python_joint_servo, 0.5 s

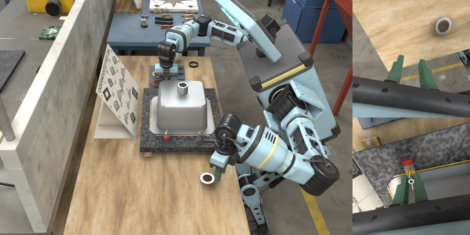R joints 131 37 -97 96 -82 84 148, 549 -170 102, 0 7 -100, -100 0 0, 13. L joints 150 92 -96 116 99 -109 -6, 371 486 190, 0 0 -100, -53 -85 0, 31. Torso joints 316. Base. Camera 580 1259 1076, -5 -77 -63, -100 4 3
right.servo_j([2.278, 0.647, -1.692, 1.670, -1.437, 1.460, 2.583])
right.gripper.move(0.013)
left.servo_j([2.613, 1.604, -1.675, 2.029, 1.723, -1.896, -0.104])
left.gripper.move(0.031)
torso.move(0.316)
base.move(0.000, 0.000, 0.000)

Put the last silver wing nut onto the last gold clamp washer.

right.servo_j([2.261, 0.645, -1.698, 1.659, -1.451, 1.447, 2.572])
right.gripper.move(0.000)
